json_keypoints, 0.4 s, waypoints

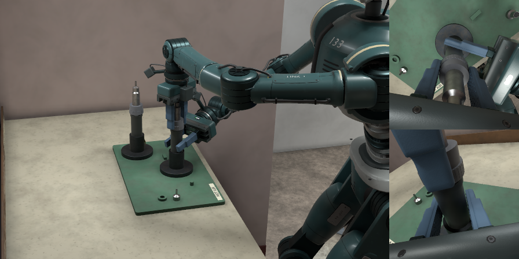R 517 -54 94, 62 74 -25, 76 -64 0, 34. L 512 -62 160, 0 0 -100, -63 -78 0, 39. Base. Camera 446 1577 895, 1 -91 -42, -100 -2 2
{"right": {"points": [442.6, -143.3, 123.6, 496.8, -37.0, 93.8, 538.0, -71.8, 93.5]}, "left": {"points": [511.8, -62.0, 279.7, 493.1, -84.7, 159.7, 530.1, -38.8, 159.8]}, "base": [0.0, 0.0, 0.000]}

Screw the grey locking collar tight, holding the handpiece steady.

{"right": {"points": [442.9, -143.4, 123.6, 509.6, -47.7, 93.7, 525.6, -61.2, 93.6]}, "left": {"points": [511.8, -62.0, 279.9, 489.7, -74.4, 159.9, 533.6, -48.9, 159.9]}}
